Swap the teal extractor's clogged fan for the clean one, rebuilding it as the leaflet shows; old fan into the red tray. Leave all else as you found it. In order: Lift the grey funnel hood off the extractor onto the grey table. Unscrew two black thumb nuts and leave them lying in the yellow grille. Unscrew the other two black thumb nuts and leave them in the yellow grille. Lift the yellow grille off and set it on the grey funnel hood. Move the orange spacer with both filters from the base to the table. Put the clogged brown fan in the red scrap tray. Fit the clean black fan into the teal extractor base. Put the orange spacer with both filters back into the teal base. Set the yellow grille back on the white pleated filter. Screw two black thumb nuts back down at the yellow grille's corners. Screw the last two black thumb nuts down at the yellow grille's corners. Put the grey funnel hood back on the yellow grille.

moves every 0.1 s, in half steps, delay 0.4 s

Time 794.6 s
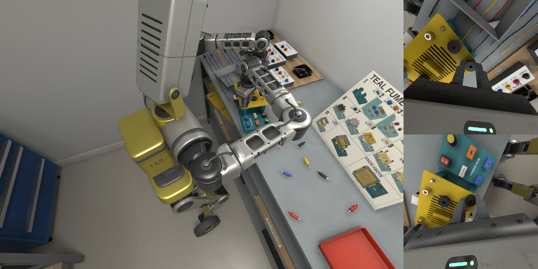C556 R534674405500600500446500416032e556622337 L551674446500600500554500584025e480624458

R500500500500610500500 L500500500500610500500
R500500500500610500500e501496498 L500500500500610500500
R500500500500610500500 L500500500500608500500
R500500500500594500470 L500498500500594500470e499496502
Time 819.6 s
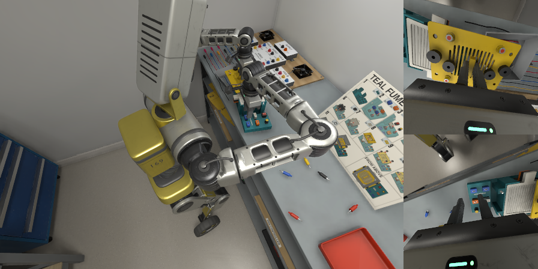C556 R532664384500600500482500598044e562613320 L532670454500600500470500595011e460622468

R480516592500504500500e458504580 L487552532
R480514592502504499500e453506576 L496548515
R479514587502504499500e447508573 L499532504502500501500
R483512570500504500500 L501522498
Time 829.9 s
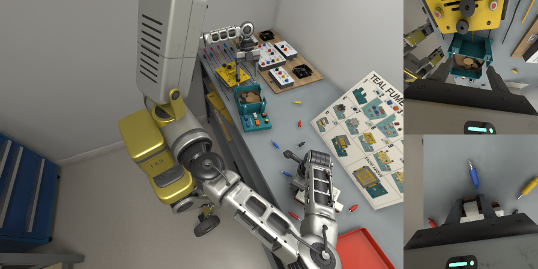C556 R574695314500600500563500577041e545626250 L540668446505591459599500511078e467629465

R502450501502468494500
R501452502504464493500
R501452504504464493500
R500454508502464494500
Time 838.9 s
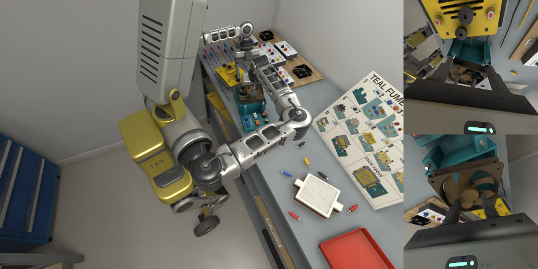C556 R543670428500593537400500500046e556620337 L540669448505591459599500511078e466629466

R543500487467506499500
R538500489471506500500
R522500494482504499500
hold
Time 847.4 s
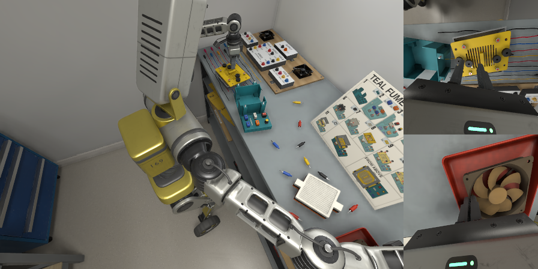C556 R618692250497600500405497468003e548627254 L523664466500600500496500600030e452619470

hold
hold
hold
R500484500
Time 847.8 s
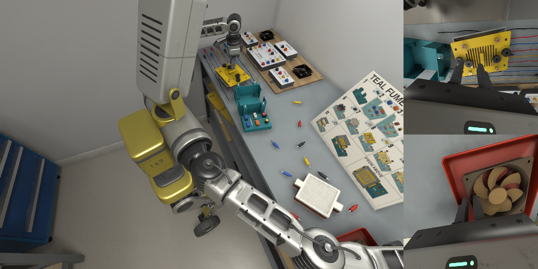C556 R618692250497600500405497468011e548627254 L523664466500600500496500600030e452619470

R500466500
R498450499
R498444501
R495442511
R490444522500504500500
R486460529500514500500
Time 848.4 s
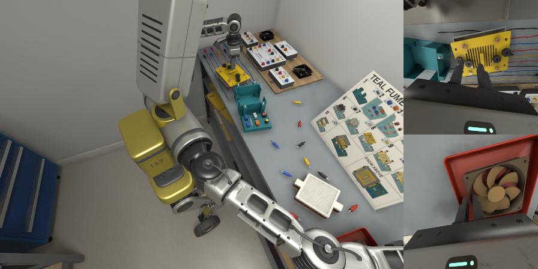C556 R618687250497600500405497468011e548625253 L523664466500600500496500600030e452619470

R482478535500526500500
R477484546500534500500
R470484556500536500500
R467486560500536500500
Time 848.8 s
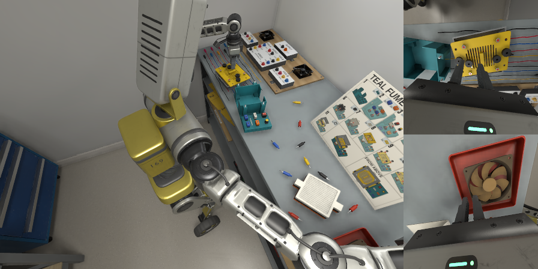C556 R616675253497600500405498470011e545623251 L523664466500600500496500600030e452619470

R469486562501536498500
R469486562501536498500
R467486562500536500500e495492497
R467486560500536500500
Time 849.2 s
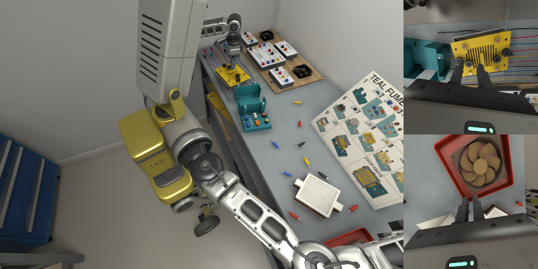C556 R611671264498600500400498495011e542623247 L523664466500600500496500600030e452619470

R469484562500536500500
R469486562502536501500
R469486560502534501500
R471486552500532500500
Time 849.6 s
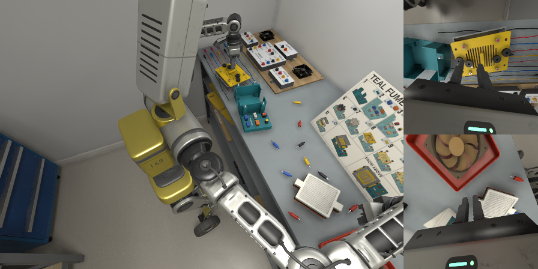C556 R604668278499600500402499522011e540622246 L523663466500600500496500600030e452618470

R477488546500534500500
R488494528500560500500
R496498507500592500500
R500500500500606500500e499494498 Le501500498
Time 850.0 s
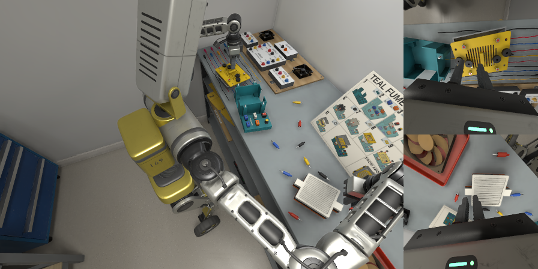C556 R597665291500600500412500547011e542621247 L523664466500600500496500600030e452618470

R501500498500610500500
R500500500500610500500
R500502500500610500500
R500500500501610498500
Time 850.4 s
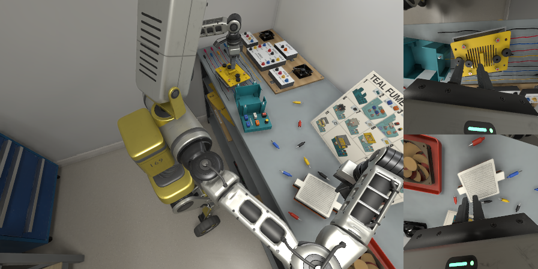C556 R595664296500600500448500585011e542621248 L523664466500600500496500600030e452618470

R500500500500610500500
R500500500500608500500
R500500500500600500500
R500500500500564500500
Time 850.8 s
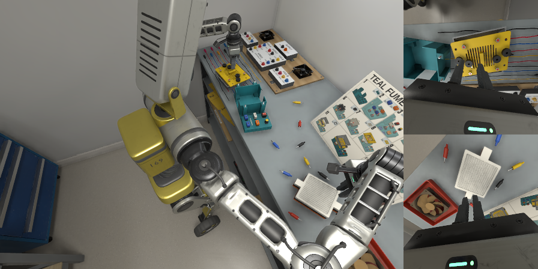C556 R595664296500600500528500596011e542621248 L523664466500600500496500600030e452618470

hold
hold
R500500500500500500500
hold
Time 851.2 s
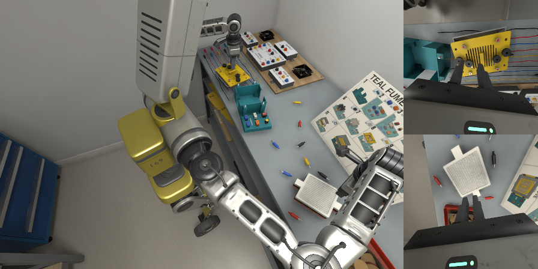C556 R595664296500600500586500550011e543621248 L523664466500600500496500600030e452618470

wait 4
B500500502
B500500507
B500500514
B500500522
B500500529
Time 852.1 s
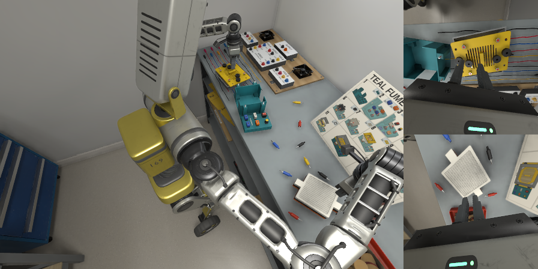C556 R595664296500600500589500546011e543621248 L523664466500600500496500600030e452618470

R499500502 L498500501 B500500536
B500500543
R499500502 B500500549
B500500555
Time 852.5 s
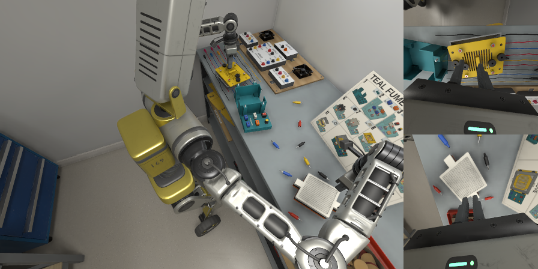C556 R597664303500600500586500551011e549621254 L517664469500600500491500600030e444618470

B500500560
B500500565
R499500502 L498500499 B500500569
B500500573
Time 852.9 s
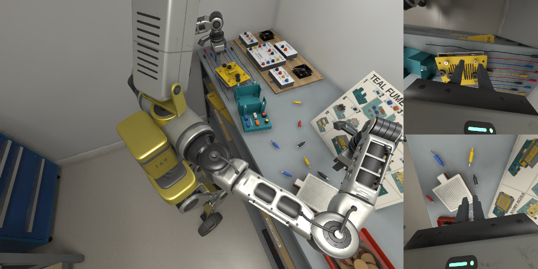C556 R601664324500600500578500562011e561621269 L498664477500600500477500597030e425618468

B500500577
B500500579
B500500580
B500500582
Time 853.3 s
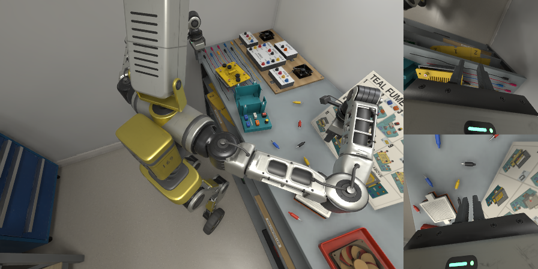C556 R602664355500600500564500577011e574621294 L470664484500600500458500591030e399618459

B500500582
B500500582
B500500581
B500500579
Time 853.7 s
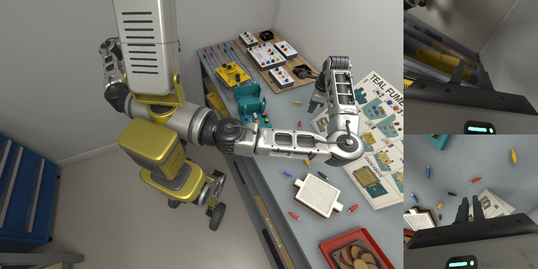C556 R595664391500600500543500590011e583621326 L435664484500600500437500578030e372618442

B500500577
B500500574
B500500570
B500500566
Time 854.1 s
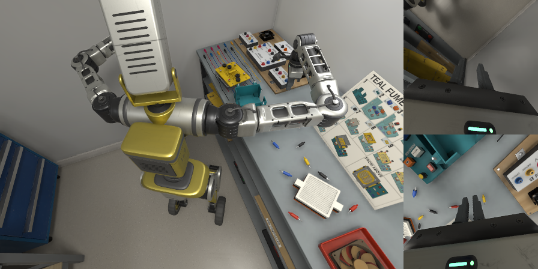C556 R578664425500600500519500598011e583621359 L401664475500600500419500559030e350618419

B500500562
B500500556
B500500550
R502500501 B500500544
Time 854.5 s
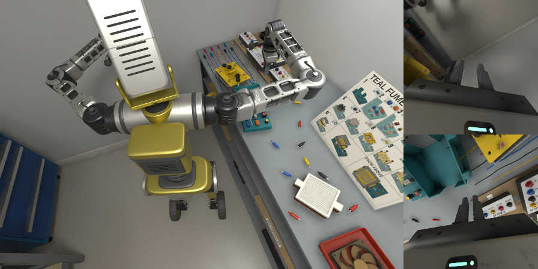C556 R557664451500600500497500600011e576621387 L373664460500600500408500540030e336618395

B500500538
L501500502 B500500531
R502500499 B500500524
L502500501499500502500 B500500516
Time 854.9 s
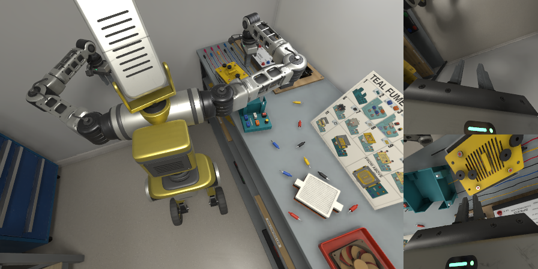C556 R537664467500600500480500598011e568621406 L354664445500600500403500524030e329618376

R502500499 L502500501 B500500509
B498500503
B493500500
B485500499
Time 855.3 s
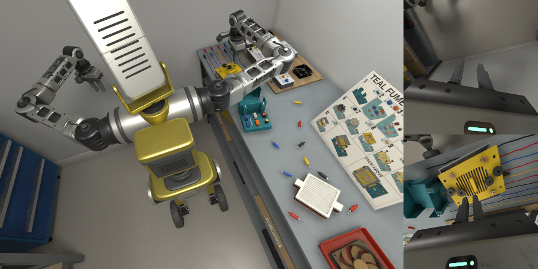C556 R526664475500600500471500596011e563621415 L346664436500600500401500515030e327618367

B476500500
B467500500
B460500500
B453500500
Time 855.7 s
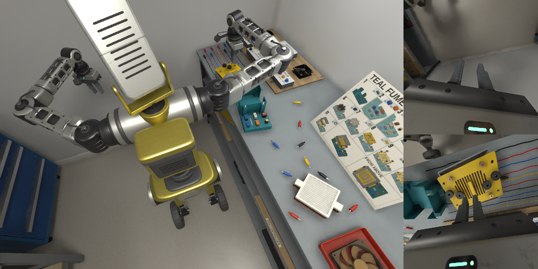C556 R526664473500600500471500596011e564621412 L346664434500600500401500514030e328618363

B447500500
B442500500
B438500500
B435500500
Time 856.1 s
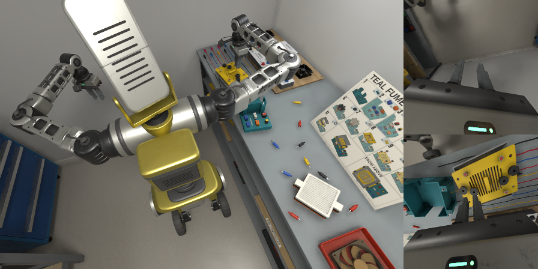C556 R531664459500600500471500596011e569621396 L351664419500600500401500514030e334618347

B433501499
B431501499
B431500500
B433499500
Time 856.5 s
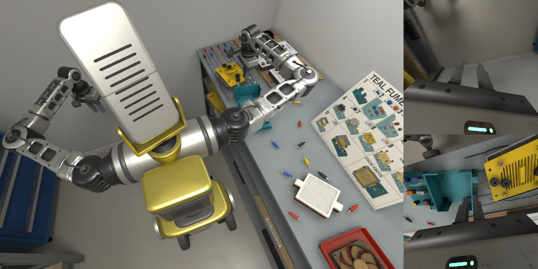C556 R540664434500600500471500596011e578621370 L360664394500600500401500514030e343618322

B435500500
B438500500
B442500500
B447500500
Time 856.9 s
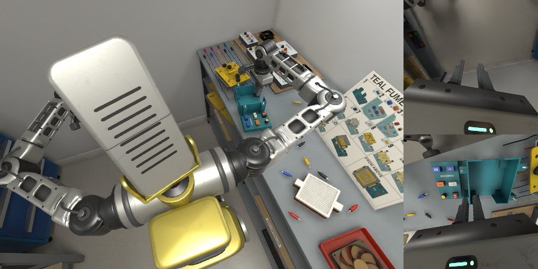C556 R550664405500600500471500596011e588621341 L370664365500600500401500514030e353618293

B452500500
B459500500
B467500499
B475500499
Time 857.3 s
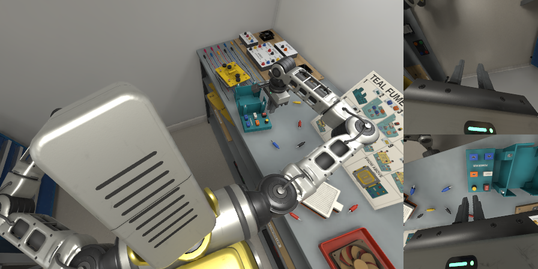C556 R559664379500600500471500596011e597621316 L379664340500600500401500514030e362618268

B483500500
B492500500
B498500497
B501500487
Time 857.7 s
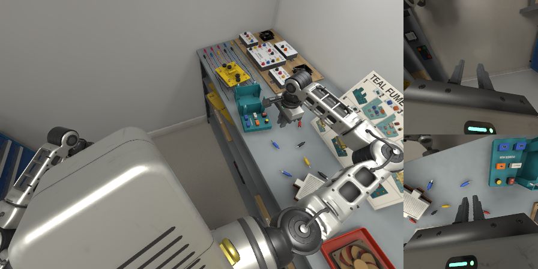C556 R565664363500600500471500596011e602621302 L384664324500600500401500515030e367618254

B501500474
R502500499 B500500462
R502500499 L501500502 B499500451
R502500499 L501500502 B499500442
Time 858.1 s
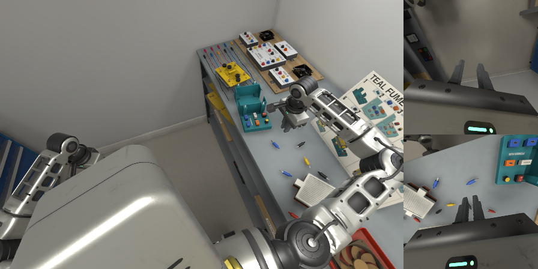C556 R567664360500600500472500596011e604621298 L386664322500600500401500515030e368618254

B500500434
B500500429
L502500501 B500500426
R501500498 B500500426
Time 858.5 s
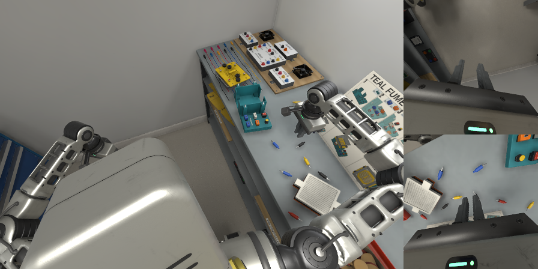C556 R583664349500600500484500599011e613621281 L399664335500600500404500528030e373618272

B500500427
B500500431
B500500437
B500500445
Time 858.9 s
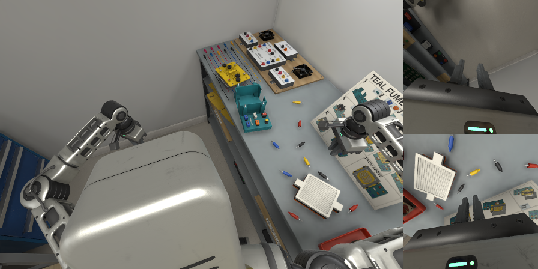C556 R607664326500600500506500600011e621621253 L425664353500600500412500548030e386618298

L498500499 B500500454
R499500502 B500500466
B500500478
L498500501
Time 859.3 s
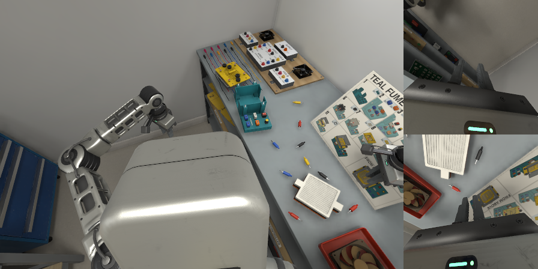C556 R625664300500600500526500596011e624621227 L452664364499600500424500565030e401618317

R497498503 L496500499
hold
R500500500 L500500500
hold
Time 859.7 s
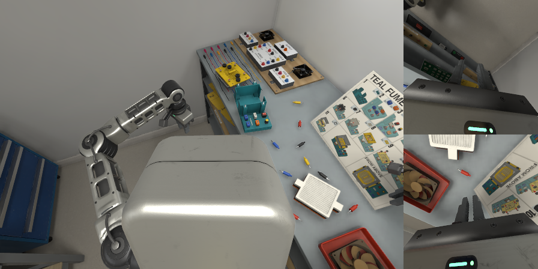C556 R631664288500600500535500594011e623621217 L464664367499600500431500572030e408618324

hold
hold
hold
hold
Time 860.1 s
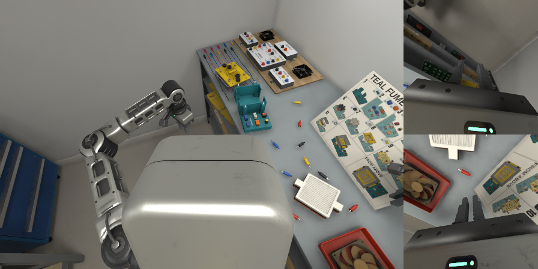C556 R630664288500600500535500594011e623621218 L464664367500600500430500572030e407618323

hold
R520506487500510500500
R544512475500522500500
R562516463500530500500
R570518457500534500500
R575520454500538500500
R575520454500538500500
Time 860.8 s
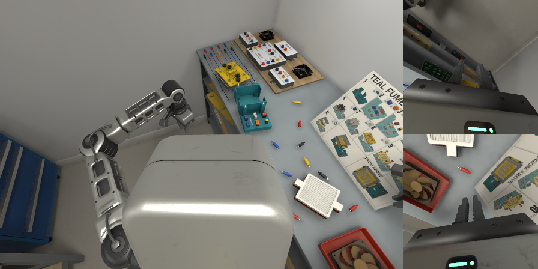C556 R635665285500600500543500591011e623622216 L464664367500600500430500572030e407618323

R575520454501536498500
R575520454501536498500
R575520454500538500500
R574520456500538500500
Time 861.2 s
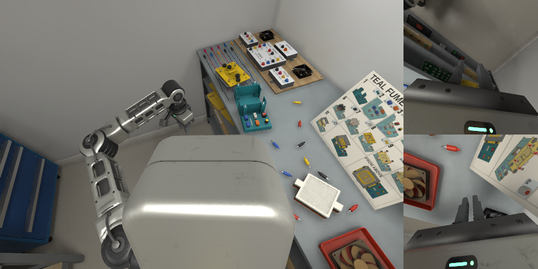C556 R651669275499600500566501575011e622622210 L464664367500600500430500572030e407618323

R574520456501536498500
R572520457501536498500
R559516464500532500500
R544516475498524499500
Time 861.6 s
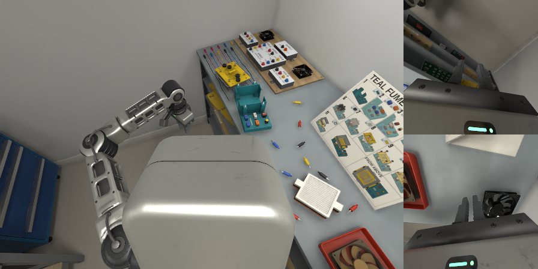C556 R667674265499600500585501553011e622623209 L464664367500600500430500572030e407618323

R527526484499514498500
R515536492
R507526496
R502508499
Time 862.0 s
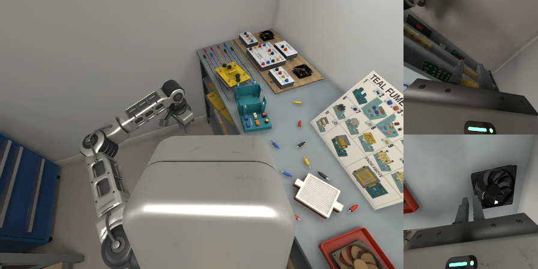C556 R680678257499600500595501532011e623624214 L464664367500600500430500572030e407618323

hold
hold
hold
hold
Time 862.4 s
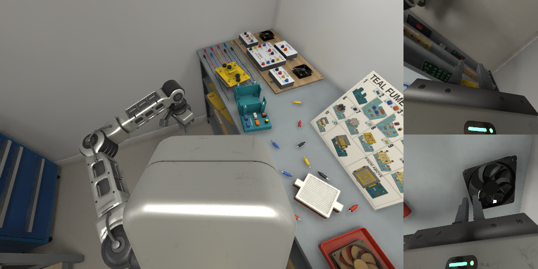C556 R683683256500600500595500530011e623625215 L464664367500600500430500572030e407618323

hold
R497516503
R493530504
R493532502
R496526501
R499520502
R499518502
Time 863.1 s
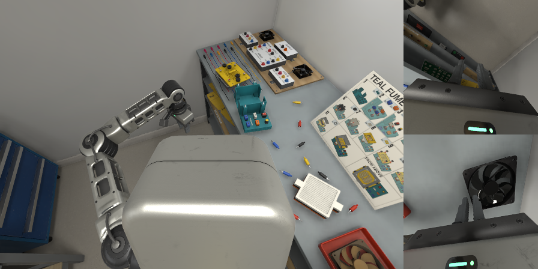C556 R682685256500600500595500530011e623625215 L464664367500600500430500572030e407618323

R500518500
R500518500
hold
hold
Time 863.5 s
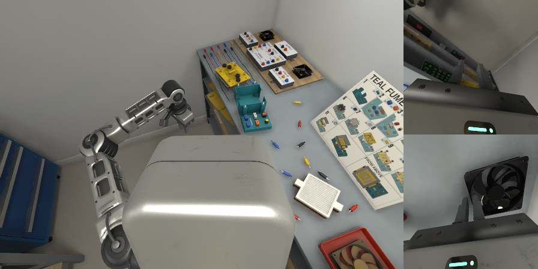C556 R681690256500600500595500530011e623626215 L464664367500600500430500572030e407618323

R500500500
R500500500500500500489
hold
hold
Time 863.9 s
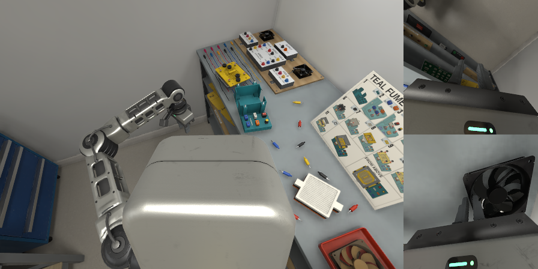C556 R681693256500600500595500530011e623627216 L464664367500600500430500572030e407618323

hold
hold
hold
R500478500
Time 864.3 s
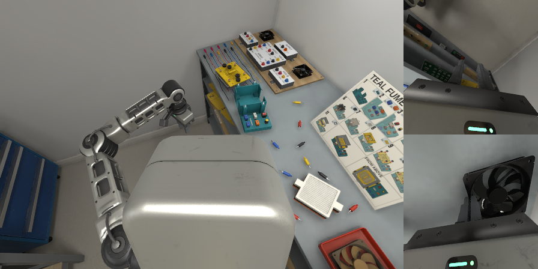C556 R681693256500600500595500530003e623627216 L464664367500600500430500572030e407618323

R500452500
R500436500
R500428500
R500426500
R500428500
R500436500e500482506 Le501500498
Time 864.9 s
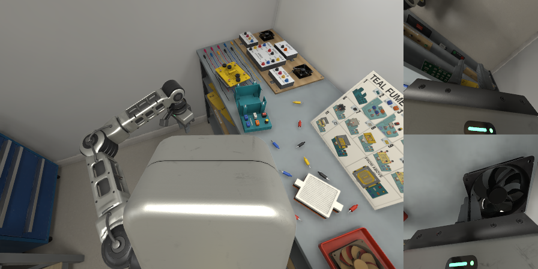C556 R681685256500600500595500530003e623625215 L464664367500600500430500572030e407618323

R500446500
R500468500
hold
hold
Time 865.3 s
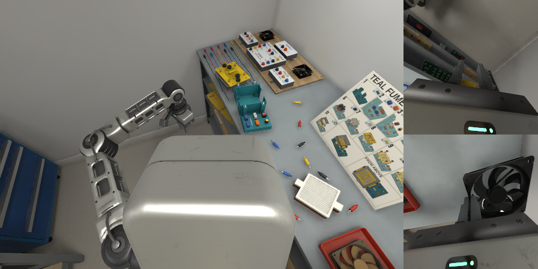C556 R681669256500600500595500530003e623622215 L464664367500600500430500572030e407618323

hold
hold
hold
hold
R495476503500498500500
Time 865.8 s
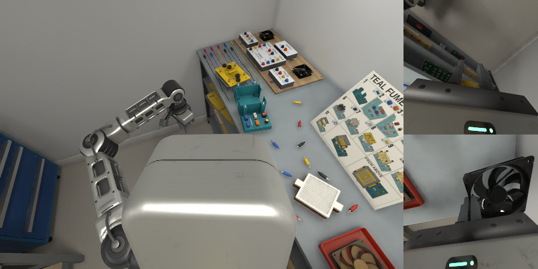C556 R681665256500600500595500530003e623621215 L464664367500600500430500572030e407618323

R489452503500496500500
R480426505500494500500
R478414506500492500500
R480426507500492500500
R484446504
R489454503500496500500e498480508
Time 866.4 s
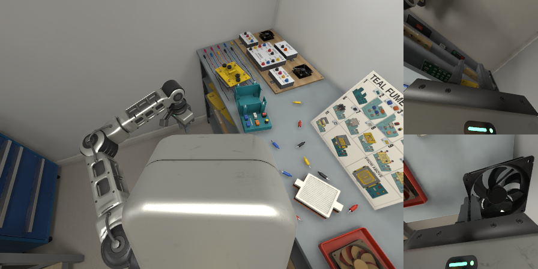C556 R679656257500600500595500532003e623619216 L464664367500600500430500572030e407618323

R488456505e497470503
R486454505501496498500e495464497
R486450505501496498500e494456498
R484446506500496500500e493452504
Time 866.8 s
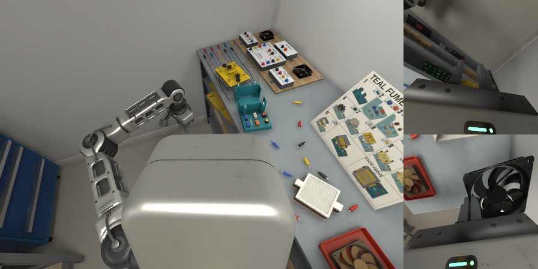C556 R675642258500600500593500537003e623616218 L464664367499600500430500572030e407618323

R481446507500494500500e487450501
R469442515500490500500e484446498
R453436523500486500500e481444495
R439448533501478498500e484456491
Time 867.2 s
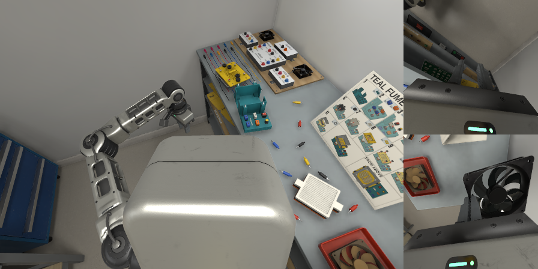C556 R672631259500600500592500539003e621607218 L464664367500600500430500572030e407619323

R431468542500470500500e488472491
R425486548500466500500e495486497
R420496553500466500500
R415498556502466501500
